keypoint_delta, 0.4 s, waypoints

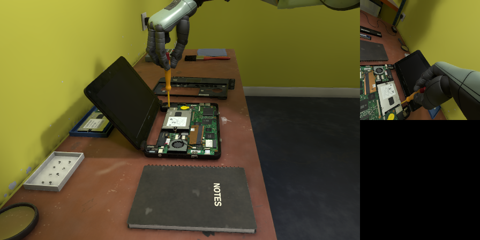R -38 199 676, -9 100 1, -87 -8 -49, 3, tips 21 45 148, 31 66 150, 7 68 149, -14 52 67. Camera 359, -2 49 87, 100 4 0

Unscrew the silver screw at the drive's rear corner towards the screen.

R497502508493499493514500485t499516494i497491497m500492496r500500500
